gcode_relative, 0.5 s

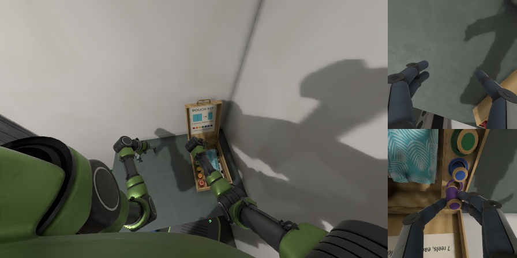R 539 89 137, 20 22 -96, -59 81 7, 20, tips 0 -18 145, 12 19 147, -12 20 146. L 406 407 167, 0 0 -100, 73 -68 0, 89, tips 0 53 146, 12 -53 147, -12 -52 147. Base. Camera 105 18 1016, 56 12 -82, 22 -98 0

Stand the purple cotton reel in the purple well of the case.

T1 G91 G1 X-1.4 Y4.3 Z-7.3 A0.2 B-0.1 C0.0 S5.7
T2 G91 G1 X0.0 Y0.0 Z0.0 A0.0 B0.0 C0.0 S89.4
